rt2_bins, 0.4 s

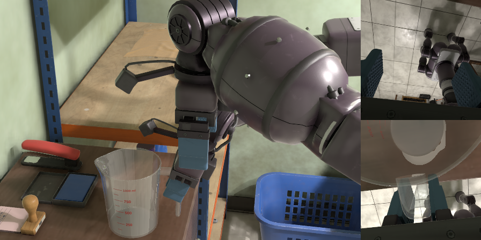R 662 142 1050, 37 1 -93, 3 -100 0, 22. L 591 351 1288, 0 0 -100, 0 -100 0, 94. Camera 504 1034 1691, 14 -87 -47, -99 -17 0

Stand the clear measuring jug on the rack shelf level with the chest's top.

0 129 128 148 128 129 128 255 128 128 128 128 128 128 0
